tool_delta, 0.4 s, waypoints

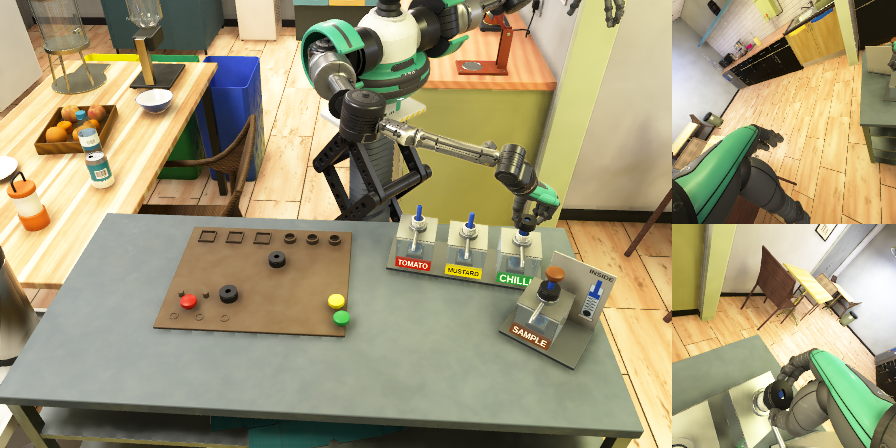R 439 817 998, 0 100 2, 93 -1 36, 35, tips 14 20 124, 24 70 125, 6 70 125, -10 43 56, -22 42 51. L 676 520 1492, 0 100 0, -65 0 76, 96, tips 15 12 123, 21 -106 124, 4 -106 125, -13 -107 122, -28 -104 102. Base. Camera 985, -1 64 77, 100 1 0

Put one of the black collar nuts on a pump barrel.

R500500511500500500485t502521495i499490498m500490497r500500500l500500500 L500500500 B500500500
